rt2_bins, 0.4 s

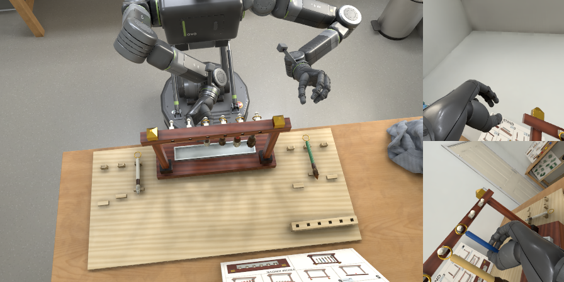R 586 -31 193, 96 28 6, 28 -96 0, 7, tips 15 38 123, 22 60 123, 4 61 122, -10 40 66, -21 39 60. L 543 277 272, 90 -43 7, -26 -66 -71, 21, tips 15 -28 125, 23 -65 126, 6 -65 125, -10 -40 66, -22 -39 60. Base. Camera 1009 -52 1090, -41 3 -91, 11 99 -2

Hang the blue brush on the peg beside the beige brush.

0 129 128 126 128 128 128 255 128 128 128 128 128 128 128 128 128 128 128 128 128 128 128 128 128 128 128 128 128 199 128 128 128 128 128 128 128 128 128 128 128 128 128 128 128 128 128 128
